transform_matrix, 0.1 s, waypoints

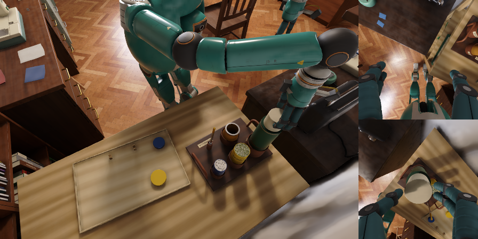R 631 -236 269, -1 0 -100, 37 -93 -1, 62, tips 0 -40 145, 12 39 147, -12 39 147. L 490 81 291, 0 -1 -100, 0 -100 1, 126, tips 0 75 145, 12 -74 147, -12 -74 147. Base. Camera 588 -661 742, -35 41 -84, 79 61 -3
right matrix: 0.930 0.367 -0.006 0.631 0.367 -0.930 0.004 -0.236 -0.004 -0.006 -1.000 0.269; gripper: 0.062; thumb: 0.000 -0.040 0.145; index: 0.012 0.039 0.147; middle: -0.012 0.039 0.147
left matrix: 1.000 0.002 -0.001 0.490 0.002 -1.000 -0.005 0.081 -0.001 0.005 -1.000 0.291; gripper: 0.126; thumb: 0.000 0.075 0.145; index: 0.012 -0.074 0.147; middle: -0.012 -0.074 0.147
base: 0.000 0.000 0.000

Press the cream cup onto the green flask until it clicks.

right matrix: 0.930 0.367 -0.006 0.629 0.367 -0.930 0.003 -0.234 -0.005 -0.005 -1.000 0.283; gripper: 0.051; thumb: 0.000 -0.035 0.145; index: 0.012 0.034 0.147; middle: -0.012 0.034 0.147
left matrix: 1.000 0.001 0.001 0.491 0.001 -1.000 -0.001 0.081 0.001 0.001 -1.000 0.292
